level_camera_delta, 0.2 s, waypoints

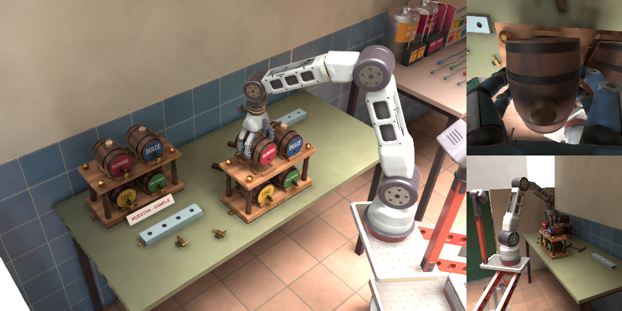R 86 1056 1365, 1 100 1, 72 -1 70, 95, tips 19 -56 147, 18 55 147, -18 55 147, -18 -56 147. Base. Camera 1329, 0 63 78, 100 0 0

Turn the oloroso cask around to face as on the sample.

R502504502501508500485t500527499i500459496m500459496r500543495
